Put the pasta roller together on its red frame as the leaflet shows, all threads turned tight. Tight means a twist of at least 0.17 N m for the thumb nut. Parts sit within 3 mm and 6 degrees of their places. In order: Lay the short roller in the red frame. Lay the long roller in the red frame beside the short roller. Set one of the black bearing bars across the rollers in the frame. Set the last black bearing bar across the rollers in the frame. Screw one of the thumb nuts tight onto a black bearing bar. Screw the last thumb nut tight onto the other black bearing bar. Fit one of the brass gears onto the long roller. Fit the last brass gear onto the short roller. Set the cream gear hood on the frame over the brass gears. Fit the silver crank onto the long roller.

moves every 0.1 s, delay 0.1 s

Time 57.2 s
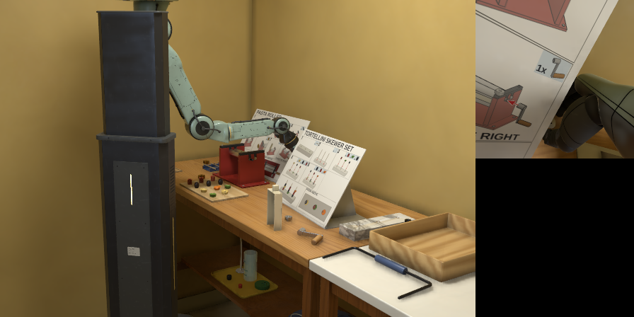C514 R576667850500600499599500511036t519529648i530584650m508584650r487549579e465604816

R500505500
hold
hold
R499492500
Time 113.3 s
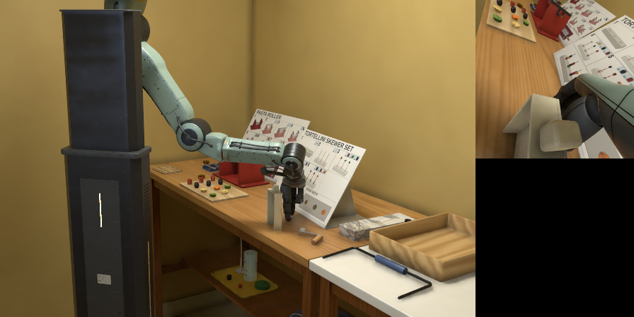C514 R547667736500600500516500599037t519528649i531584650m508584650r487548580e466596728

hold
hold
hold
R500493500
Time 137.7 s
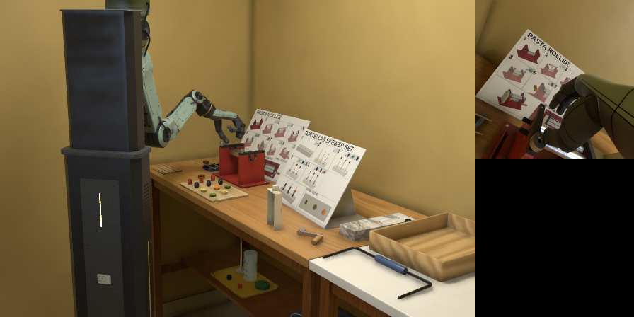C514 R496629883528595515586469541041t517530647i531591650m508591650r487548580e425605781

R487502499500495500500t499488501
R488501503500495500500t502492501
R490500506500495500500t504495501
R492500509500495500500t505499501
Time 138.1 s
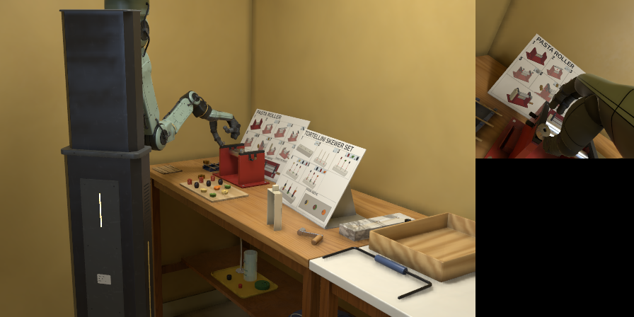C514 R491630882527595516582469547054t513518648i531591650m508591650r487548580e423607777

R495500511500496500500t504503500
R498500507t504506500
Rt503507500
Rt502507500
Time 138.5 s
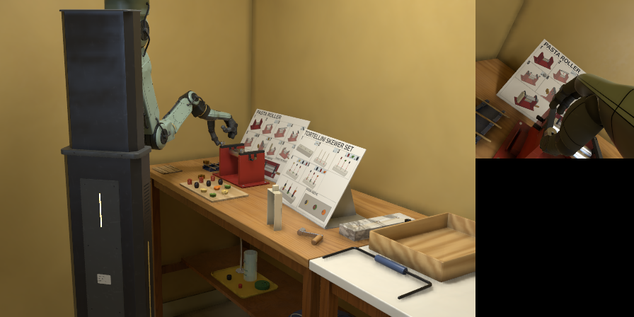C514 R488630886526595517580469552055t518516649i531591650m508591650r487548580e423607779

Rt502507499
R501500502t502507499
R503500506500498500500t501508499
R505499510500496500500
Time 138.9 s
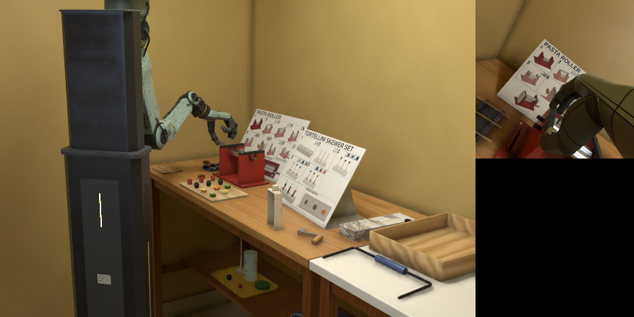C514 R488630887526595517579469552053t520519649i531591650m508591650r487548580e423607779

R509499510501495500500t500508499
R511500507501495500500t499508499
R512500502500495500500t497506499
R513499498500495500500
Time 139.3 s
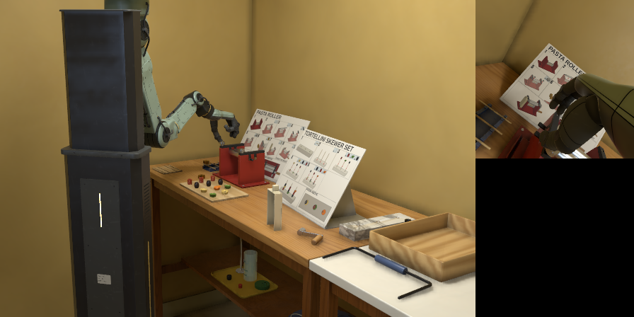C514 R491630891524595520575469558047t523524648i531591650m508591650r487548580e425605781

R511500494500495500500t494501500
R509501490500495500500t493498500
R505502488500495500500t493495501
R500502487500495500500t494492501
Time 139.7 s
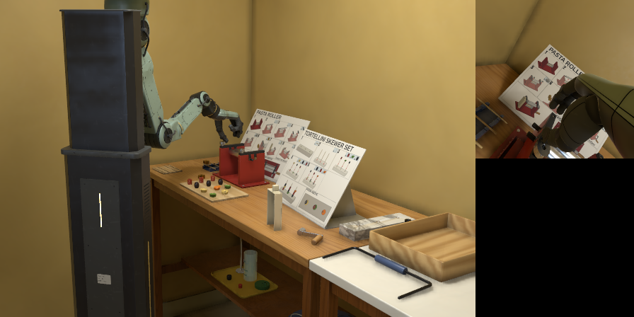C514 R495629888523595521571469563041t521531647i531591650m508591650r487548580e427606779

R495502488500495500500t496490501
R491502490500495499500t498489501
R488502494499496500500t500488501
R487502498499496500500t502489501
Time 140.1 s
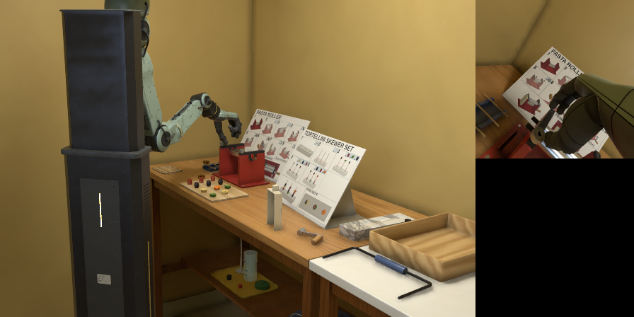C514 R494629884522595523567468568045t515527648i531591650m508591650r487548580e426608774

R487501503500495500500t504493501
R488501506500495501500t506497501
R491501509500496500500t505500500
R495501511500496500500t505503500
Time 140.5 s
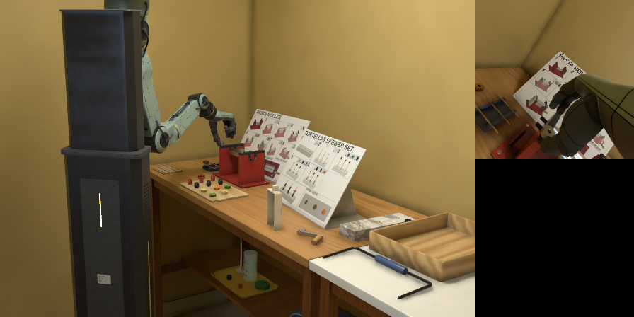C514 R488630886520595524561469573057t517515649i531591650m508591650r487548580e425608773

R499500512500495500500t503505500
R503499512501495500500t502505500
R507499510501495500500t500507500
R510500506500495500500
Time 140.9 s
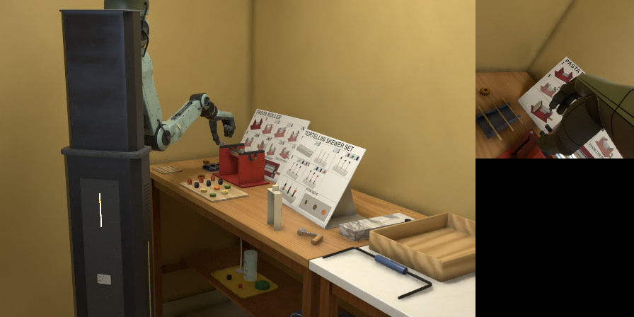C514 R487630891518595525556469576055t522517649i531591650m508591650r487548580e426607776

R512500502500495500500t497506499
R513500498500496500500t495506499
R512500494500496500500t491505499
R510501490500495500500t489500500
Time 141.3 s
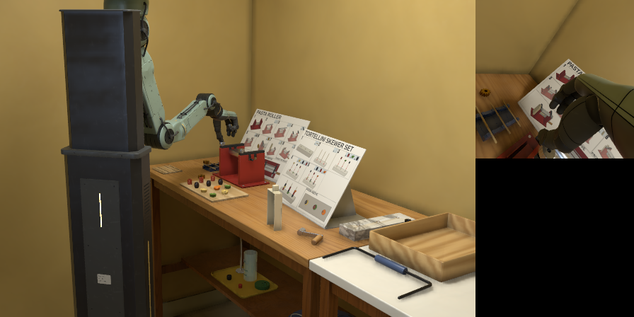C514 R491629892516595527551469580045t527526648i531591650m508591650r487548580e429606778

R505502487500494500500t490496500
R501503486500494500500t492493500
R495503487500495500500t496490501
R491502489499495500500t499489501
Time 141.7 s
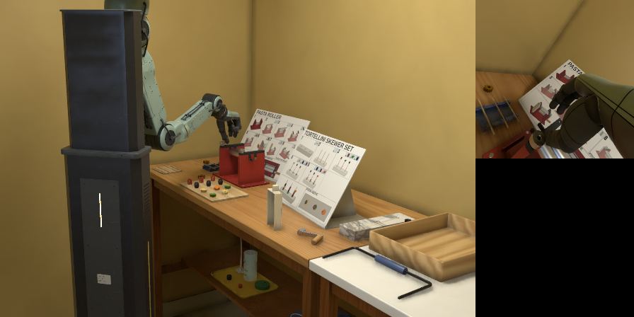C514 R493629888514595528544468584043t515529647i531591650m508591650r487548580e430607775

R488501494499495500500t502491501
R488500498500496500500t504495501
R488501502500496500500t505497501
R489500506500495500500t505500500
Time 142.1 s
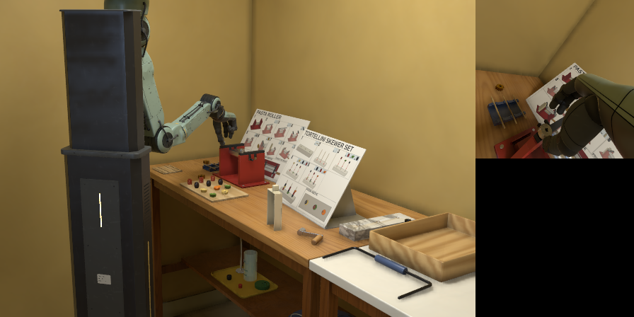C514 R488630885512595529538469587055t515517649i531591650m508591650r487548580e429608772

R491500510500495500500t506503500
R495500512500496500500t505505500
R499500512500496501500t503507500
R503500512501495500500t502508500
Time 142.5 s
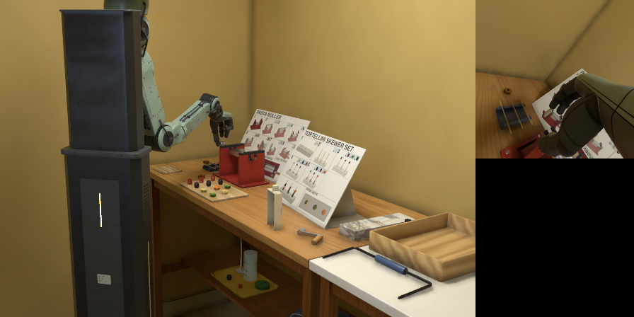C514 R484630889510595529531469590057t521515649i531591650m508591650r487548580e429607773

R508500510501495500500t500509499
R511499507500496500500t498507499
R512500502500496500500t495504499
R513500498500495500500t493502500
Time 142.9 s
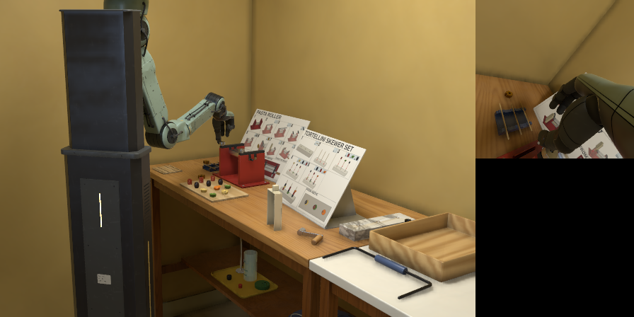C514 R486630893508595530526469591048t526523648i531591650m508591650r487548580e433605778

R512501493500495500500t492499500
R510502489500495500500t491496501
R505502487500495500500t493492501
R501502487500495500500t495489501
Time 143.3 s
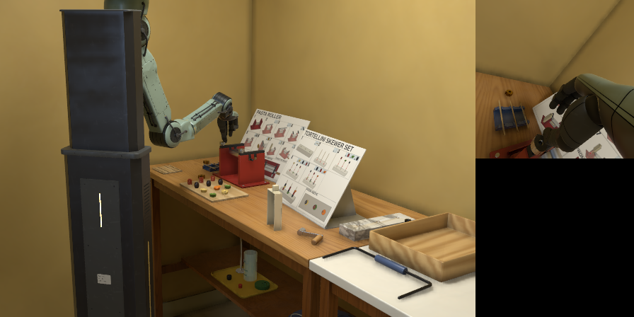C514 R491629891505595531519469593041t518531648i531591650m508591650r487548580e436604778

R499502491t498488501
Rt501487501
Rt503490501
Rt505493501
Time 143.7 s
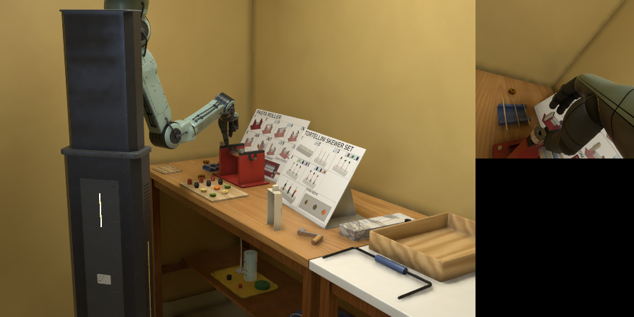C514 R491630888504595531515468594050t513522648i531591650m508591650r487548580e436605776

R499501499t506497501
R496501496500498500500t506499500
R492500493500496500500t506502500
R489500494500495500500t506503500
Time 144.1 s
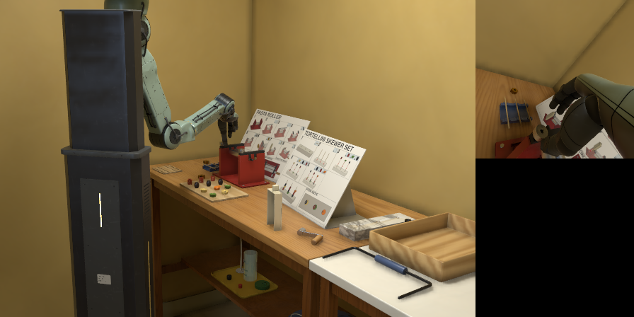C514 R489630887504595531513469594056t517515649i531591650m508591650r487548580e436605775

R487500498500495500500t506504500
R487500502500496500500t505506500
R489500506500496500500t502507500
R492500509500496500500t501508499
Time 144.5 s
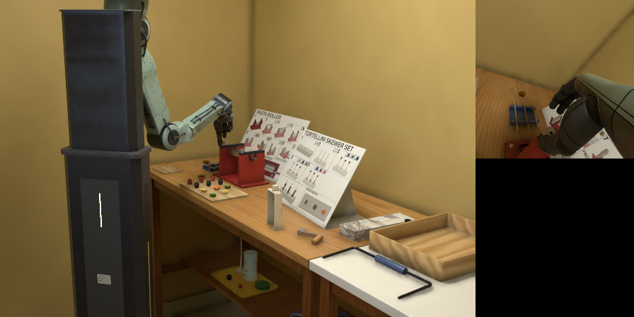C514 R484630887502595531506469595055t522517649i531591650m508591650r487548580e434606774

R495500511500495500500t499506499
R499500512500495500500t498506499
R503500511500496500500t497504500
R507500509500495500500t496502500
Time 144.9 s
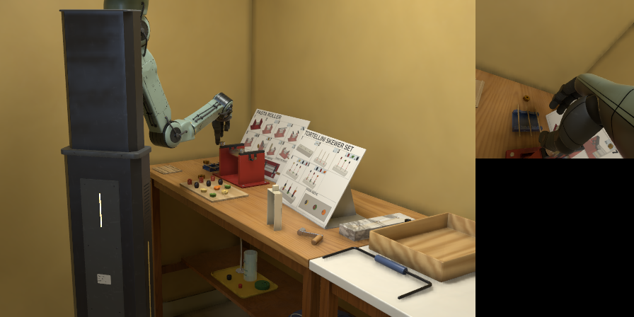C514 R482630891499595531499469595048t524523648i531591650m508591650r487548580e436604778

R510500507500495500500t495501500
R513500502500495500500t493500500
R514501498500495500500t492497500
R512501493500495500500t492494500
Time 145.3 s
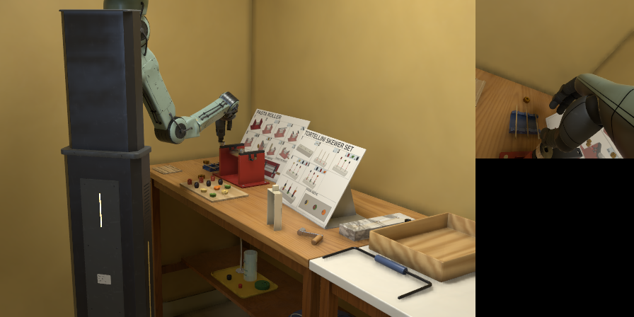C514 R485630894497595531492469595042t523529648i531591650m508591650r487548580e441601782

R509502490500495500500t493491501
R505502487500495500500t496489501
R500502486500495500500t499488501
R496502487500496500500t502489501
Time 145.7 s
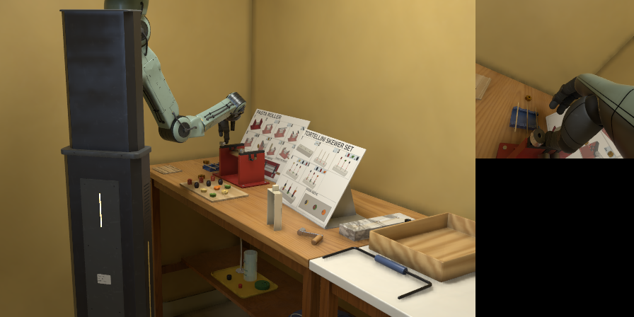C514 R488630890495595531485469594046t514526648i531591650m508591650r487548580e444600782

R492501489500496500500t504492501
R489500493500495500500t506496501
R488500497500495500500t505499500
R487500502500496501500t505502500
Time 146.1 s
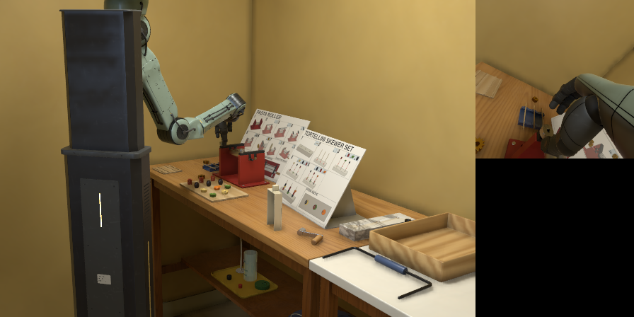C514 R484630886493595531478468592057t517515649i531591650m508591650r487548580e443602779

R488500505499496501500t503504500
R491500508499495500500t502506500
R495500511500495500500t501506499
R499500512501495500500t499507499
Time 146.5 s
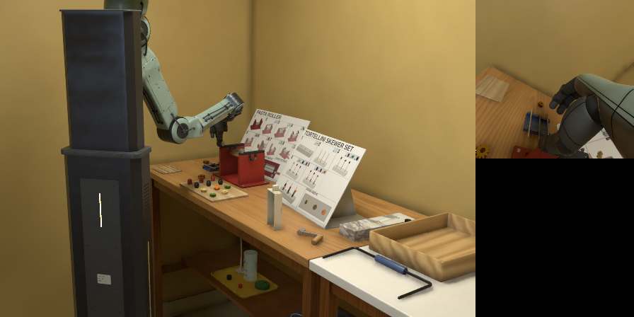C514 R479630888490595529472469591056t522516649i531591650m508591650r487548580e443601781

R503500512501495500500t498507499
R507500510500496500500t496506500
R511500507500495500500t493505500
R513500503500495500500t492501500
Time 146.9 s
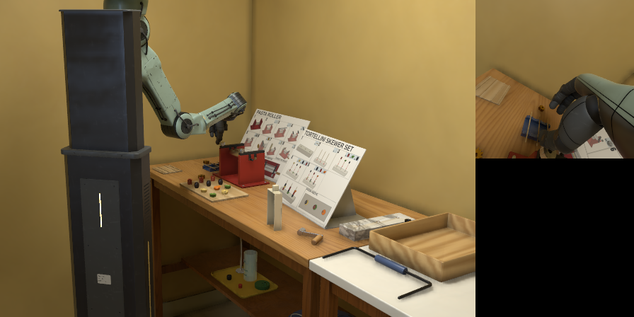C514 R480630893488595529466469589046t526525648i531591650m508591650r487548580e446598786

R514501499500495500500t491497500
R513502493500495500500t492494500
R510501489500495500500t494491501
R505502487500495500500t497488501
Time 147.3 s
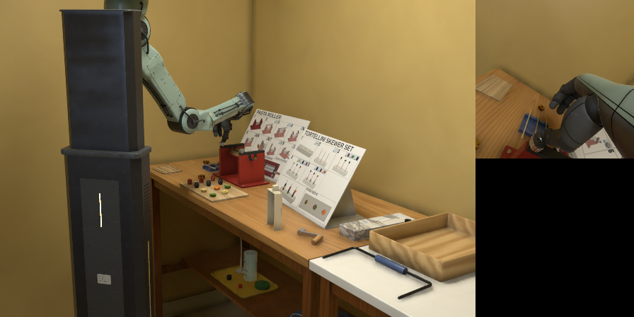C514 R485630892486595528459469586042t516529647i531591650m508591650r487548580e452593789

R501501486500495500500t501489501
R498501484500496500500t503490501
R496501484499496500500t506494501
R497502489496497498500t505499500
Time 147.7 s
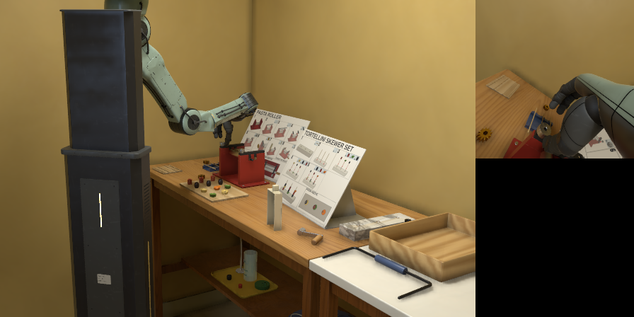C514 R485630885484595527453469583054t515518649i531591650m508591650r487548580e453594787

R501503496492499495500t503503500
R502504499490500494500t502504500
R501504498489500494500t501504500
R501504498490500494500
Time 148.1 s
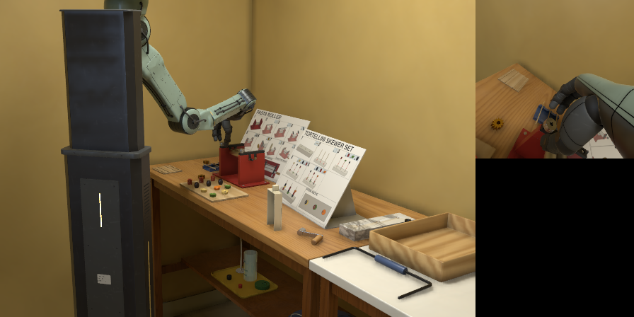C514 R485632883490598515450482585052t519520649i531591650m508591650r487548580e452594788

R501502498493500495500
hold
R500500500499500499500
hold
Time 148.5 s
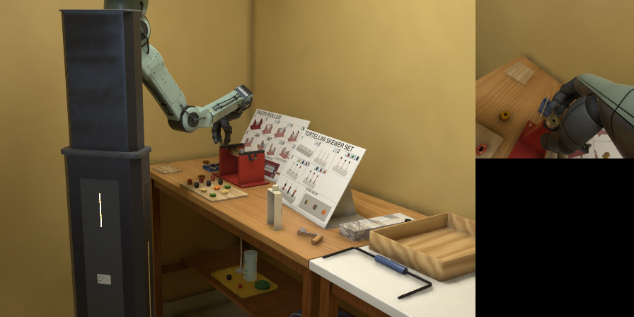C514 R486633881496600506449492586050t520521649i531591650m508591650r487548580e452592791

hold
Rt500502500i500498500m500498500
R501500499t500505500i500495500m500495500
Ri500495500m500495500
Rt500504500i500495500m500495500
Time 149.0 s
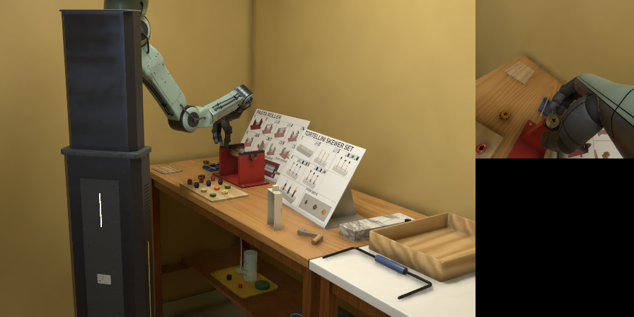C514 R486633881496600506449493586047t520523649i531589650m508589650r487548580e452592791

Rt500504500i500496500m500496500
Ri500498500m500498500
Rt499500500i500499500m500499500
Rt500502500i500496500m500496500
Rt500505500i500495500m500495500
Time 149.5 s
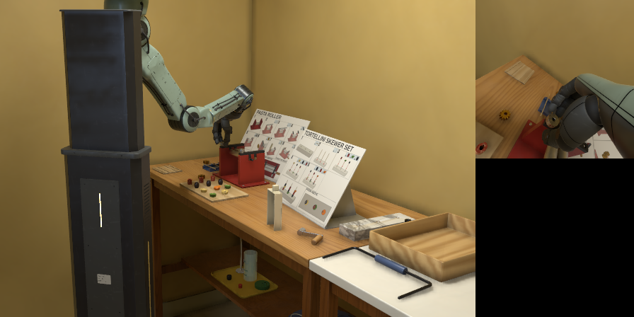C514 R486633881496600506449493586036t520528649i531583650m508583650r487548580e452592791

Ri500495500m500495500
Rt500505500i500495500m500495500
Rt500505500i500495500m500495500
Rt500505500i500495500m500495500
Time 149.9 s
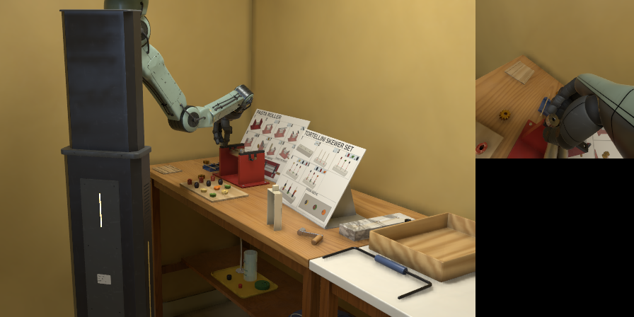C514 R486633881496600506449493586026t520533649i531578650m508577650r487548580e452592791

Rt500505500i500495500m500494500
Rt500505500i500494500m500500499
Rt500506498i499496499m500496498
Rt502521493i498490496m499489495r500500497
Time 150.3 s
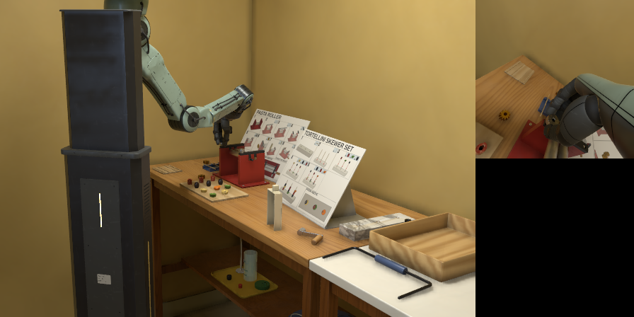C514 R486633882496600506449493586017t520537649i531573650m508574651r487548580e452592791

Rt503528489i497487494m499485494r500500496
R500499500500502500500
R499499500500509500500i498486495r500500496
R499499500500517500500
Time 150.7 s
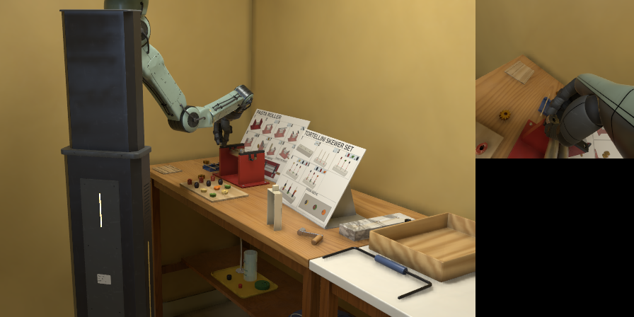C514 R486633881496600506450493586013t520540648i531572650m508572650r487548576e452593791

R499499500500521500500r500500497
R499499500500522499500t503528489i497486495m499485494r500501497
R499499500500522499500r500501497
R499499500500521500500t504526490i497487495m500486494r500501497
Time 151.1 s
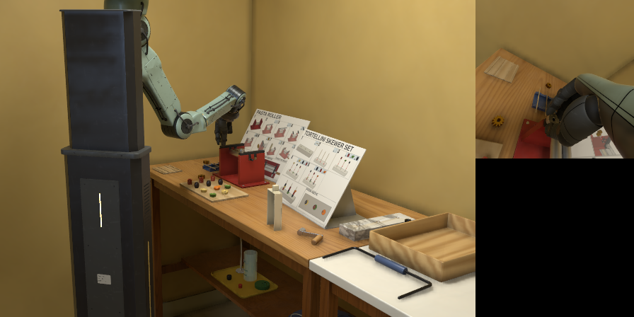C514 R486633881498600506478493597013t519540648i532571650m508572650r487549573e445598785

R499499500500521500500r500501497
R499499500500522500500
R499499500501522500500t505530488i497485495m499484493r500501498
R499499500501520499500t505529489m498485493r500501498
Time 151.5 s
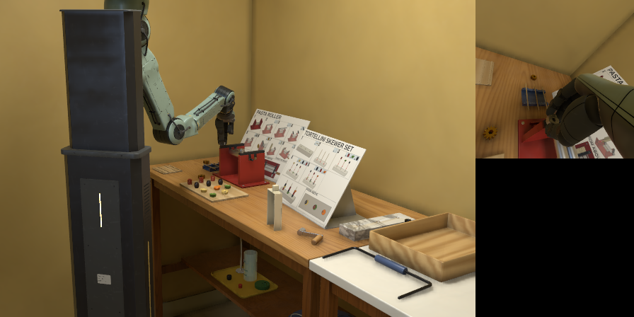C514 R486633881500600506511494599013t518540648i531571650m509572650r487550569e438603781

R500499500500512499500t506528489i497486495r500502499
hold
hold
R501499499500509500500t508534485i496484493m500482491
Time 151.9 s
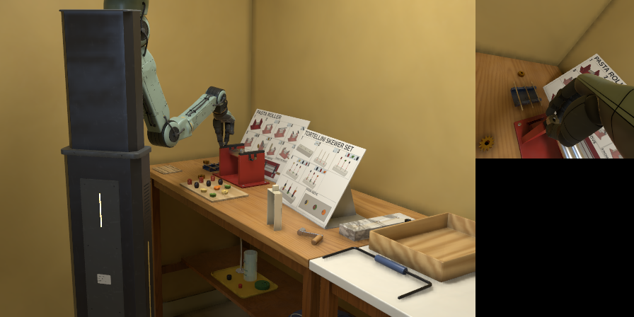C514 R485633881502600507530493595012t517540648i532570650m507572650r487552567e434604779

R500499500500518500500t509537483i496482492m500481490
R500499500500520500500
R500499500500520500500
R500499500500521500500t510537483m498480490
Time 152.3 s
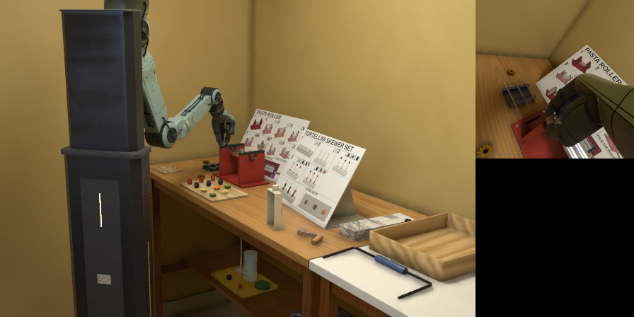C514 R485633881503600506549493587012t517540648i532570649m509573650r487552567e431605779

R500499500500521500500
R500499500500521500500
R500499499500519500500
R501499499500512500500t513537483
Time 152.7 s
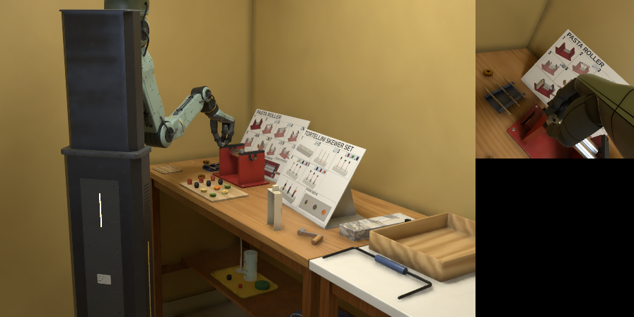C514 R485633882505600505573493567012t516541648i532569649m509573650r487552567e428605781

hold
hold
R501499499499506500500t515537483m498478489
R502499498499511500500
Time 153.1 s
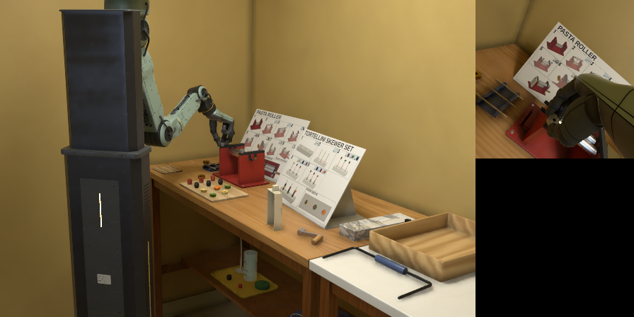C514 R485633882505600505580493560012t515541648i533569649m509573650r487552567e427605782

R502499498500508500500
hold
R501499498t516538482
R501499498500501500500
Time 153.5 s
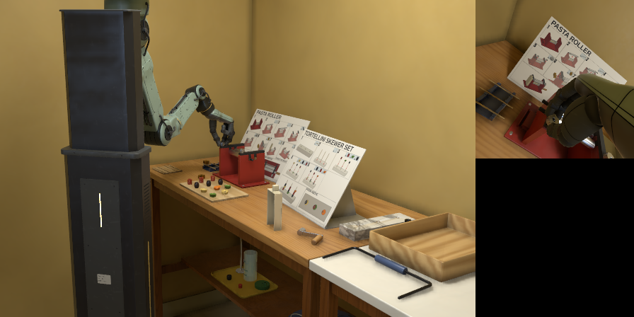C514 R485633882506600504585493552012t516540648i533569649m511574650r487552567e427604784

Rt513529489i496486495m496483492
Rt504510498i498495499m498494498
Rt499500500i500501500m501500500
Rt500499500m501501500
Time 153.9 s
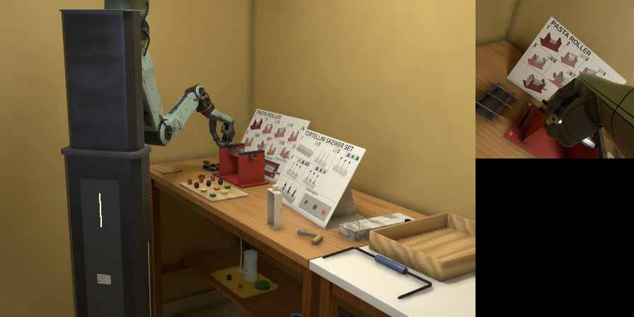C514 R485633882506600504585493552012t516540648i533569650m509574650r487552567e427604784

Ri500501499m501501499
Rt501500499i499500499
Rt500498499i499502499m501503499
Rt501494500i499506500m500506500r500498503
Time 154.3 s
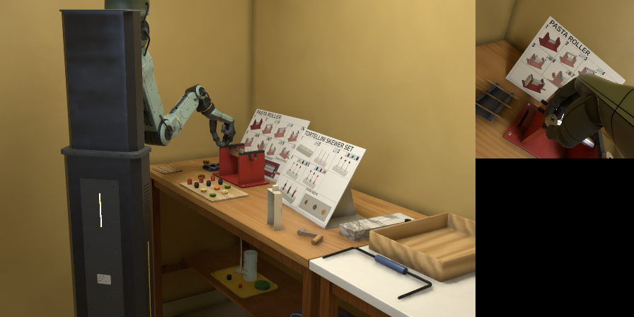C514 R486633881506600504586493551017t516538648i534573650m510575650r487552567e427604784

Rt503490500i500510500m499508500r500497507
Rt503491501i497512501m498508501r500497508
Ri498507500m498504500r500498508
Ri498502500
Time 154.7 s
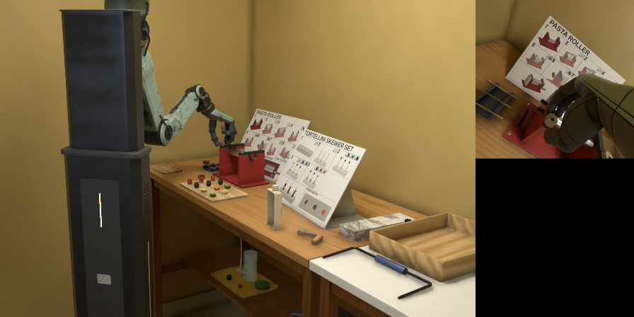C514 R486633881506600504586493551035t518529648i533583650m510583650r487549574e427604784

R500499500t501500500r500500504
R500495500
R500489500
R500483500
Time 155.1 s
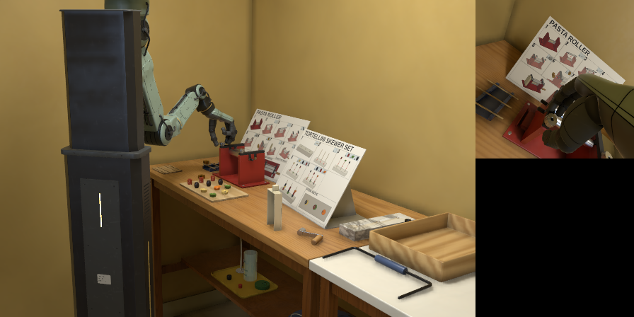C514 R486633881506600504586493551039t519527648i531585650m509584650r487548579e427604784

R500481500
R500484500
R500488501
R500494500
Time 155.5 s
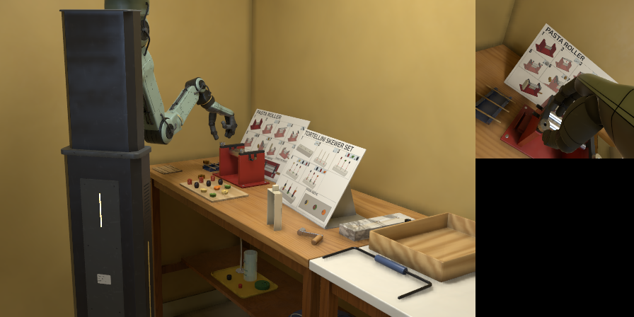C514 R486625881506600504586493551038t519527648i531585650m509584650r487549580e428603786

R500498500
hold
hold
R491498497499501500500m500501500
R480497493499502500500
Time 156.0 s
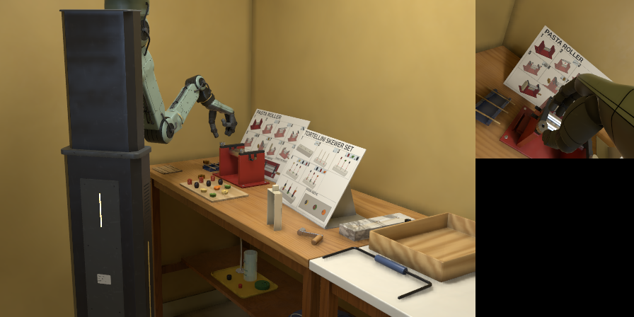C514 R486623881506600504586493551038t519527648i531585650m509584650r487549580e428602787

R467498488499503501500
R459502485499504501500
R460516485499505502500
R465530488499505502500
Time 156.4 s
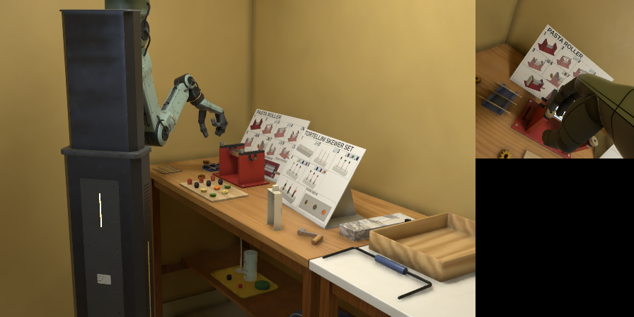C514 R475622877505600503588494548039t519527648i531585650m509585650r487549580e422605783

R477542495499506503500
R489547502498506503500
R498546506498505503500
R503540508499504502500
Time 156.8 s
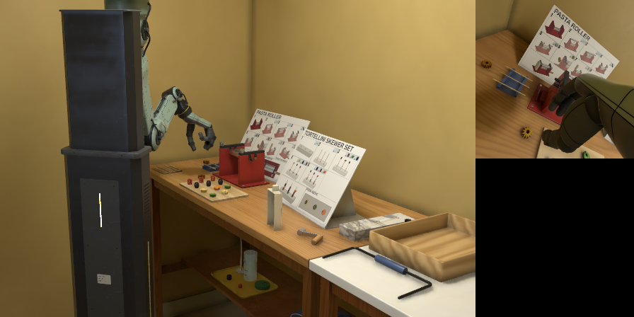C514 R462637874502600501592497540039t519527648i531585650m509585650r487549580e417608777

R503529505
R501519502
R500509500
hold
